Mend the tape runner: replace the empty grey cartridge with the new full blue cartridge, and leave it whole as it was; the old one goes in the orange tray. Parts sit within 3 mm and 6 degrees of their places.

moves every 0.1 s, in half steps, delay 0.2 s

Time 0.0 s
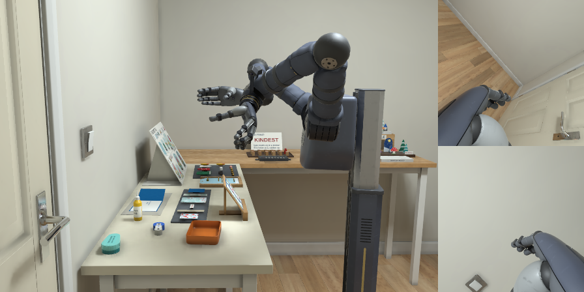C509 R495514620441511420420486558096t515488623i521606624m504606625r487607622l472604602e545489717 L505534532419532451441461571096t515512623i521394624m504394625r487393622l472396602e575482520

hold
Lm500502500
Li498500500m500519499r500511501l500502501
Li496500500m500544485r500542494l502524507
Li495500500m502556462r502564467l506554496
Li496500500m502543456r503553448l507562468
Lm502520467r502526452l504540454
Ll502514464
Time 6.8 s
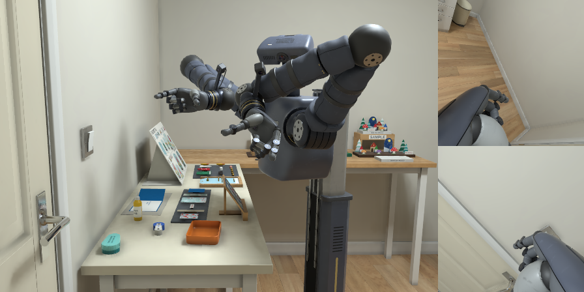C509 R468515543475511404404487523072t515488623i515605624m506544574r490540566l478539560e477489651 L510535465444532424419461543072t515512623i515395624m506457574r490460566l478461560e579482480

B501500449
R500500498 B501500459
L500500498 B501500470
R501500496 B501500482
L504500499
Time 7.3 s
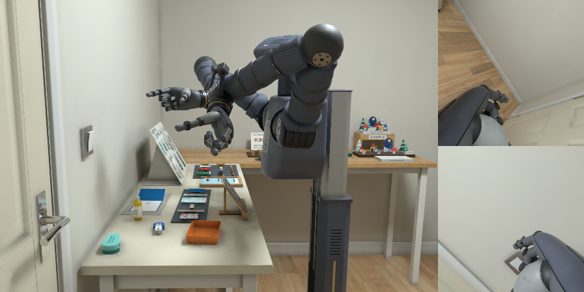C509 R459514563458511410410486541072t515488623i515605624m506544574r490540566l478539560e488489668 L486534478431532436428461557072t515512623i515395624m506457574r490460566l478461560e557482481

L505500497
hold
hold
hold
R496506499t500502500i500495501 L499500504504494503500t500497501i500502501
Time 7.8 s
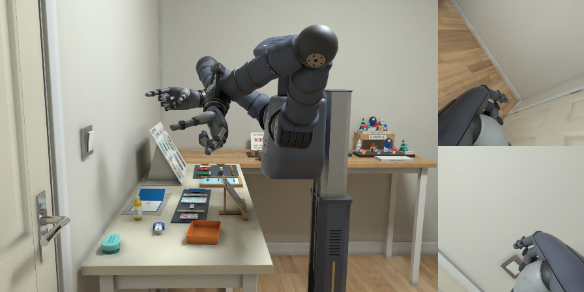C509 R458514564457511410410486542072t515488623i515605624m506544574r490540566l478539560e489489668 L486534479430532436429461558072t515512623i515395624m506457574r490460566l478461560e556482481

R495512497502498498500t500510501i500485501 L499502504507486507500
R493520496505496497500t500512501i500484501 L497506504512478511500
R490524498507496497500t500515501i500486500 L497506505516474513500
R489524496507498497500t500514500 L497506505515472515500
R491522496507498497500t500512500i500494500 L497506505515470515500
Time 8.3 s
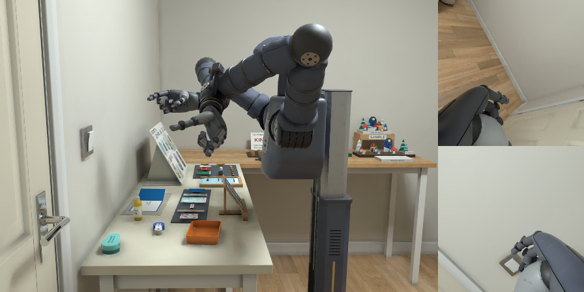C509 R457519563459514410409487539051t515500624i515589625m506544574r490540566l478539560e487490669 L486535480438533429425451543068t515509624i515397625m506457574r490460566l478461560e552481482

R491524494507496497500t500515500i500484500m500500499r500500499l500500499 L497506505517470516500
R491524494507496497500t500503500i500497500m501500500 L497504505517470516500t500499500i500501500
R491524496505496497500t501514499i501486499m500500499 L497504505515470515500t500492502i500508502m500500499r500500499l501500499
R491524496505496497500t500496500i500506500m500500501l501500500 L497504504515472515500t500498500i500501500m501500500l501500500
R489524496507498497500r500500501e499502496 L497506504517472516500t500490502i500507501m500500499l500500499
